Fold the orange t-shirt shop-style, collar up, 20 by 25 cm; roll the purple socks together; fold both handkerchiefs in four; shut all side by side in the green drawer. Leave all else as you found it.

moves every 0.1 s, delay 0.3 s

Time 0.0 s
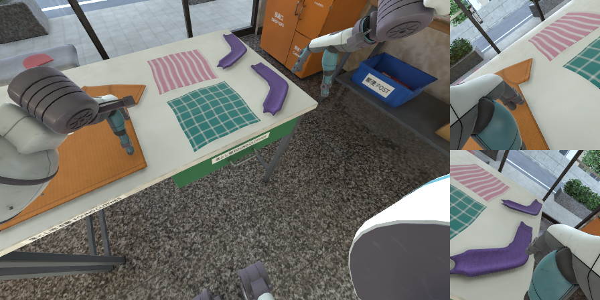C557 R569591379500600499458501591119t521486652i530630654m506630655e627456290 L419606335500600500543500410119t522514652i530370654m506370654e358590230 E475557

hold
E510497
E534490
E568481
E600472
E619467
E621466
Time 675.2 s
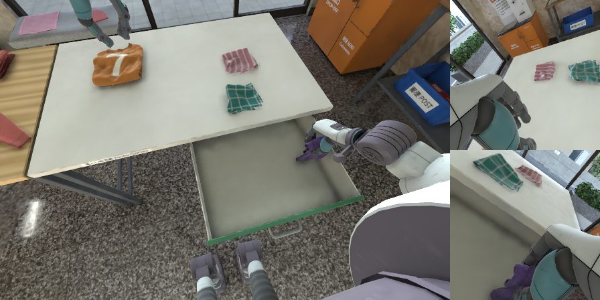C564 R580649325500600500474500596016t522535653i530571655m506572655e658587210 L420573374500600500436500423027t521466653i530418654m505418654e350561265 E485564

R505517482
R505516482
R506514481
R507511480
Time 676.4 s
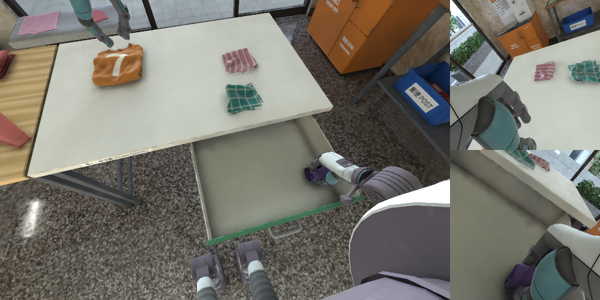C564 R587664302500600500474500596016t522535653i530571655m506572655e651581182 L420573374500600500436500423027t521466653i530418654m505418654e350561265 E485564

hold
R500502498
R501504495
R502504494
R502504494
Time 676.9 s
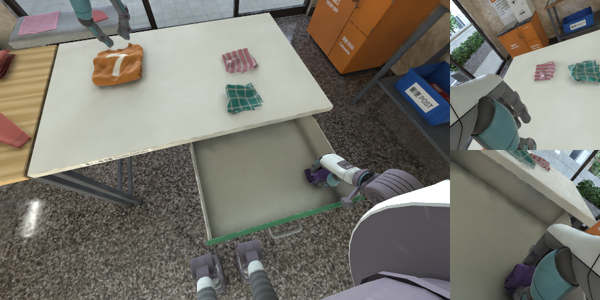C564 R588664301500600500474500596016t522535653i530571655m506572655e650580180 L420573374500600500436500423027t521466653i530418654m505418654e350561265 E485564

R501504495
R501504495
hold
hold
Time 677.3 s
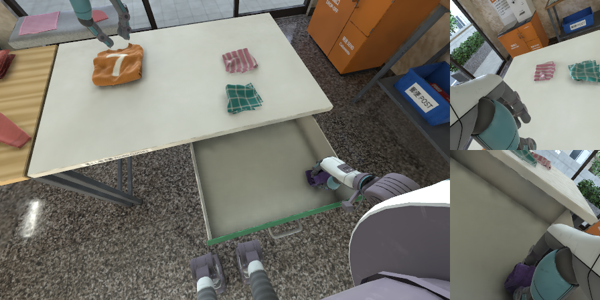C564 R588666299500600500474500596016t522535653i530571655m506572655e650579178 L420573374500600500436500423027t521466653i530418654m505418654e350561265 E485564

hold
R500499501
R500499502t499496501i500506501m500506501
R499499503t499478502i501528503m500528503
R499499503t500464501i500547501m500543501
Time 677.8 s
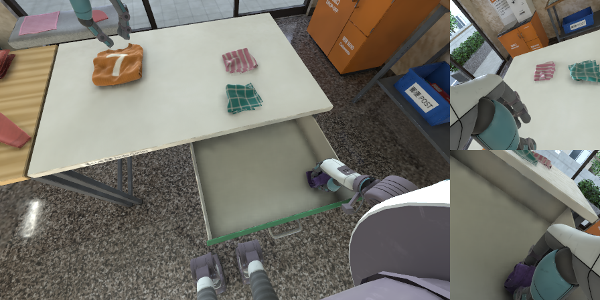C564 R588667298500600500474500596016t522535653i530571655m506572655e649579177 L420573374500600500436500423027t521466653i530418654m505418654e350561265 E485564

R499499503t501467499m500543498
R499499503t500476498i500527497
hold
R499499502
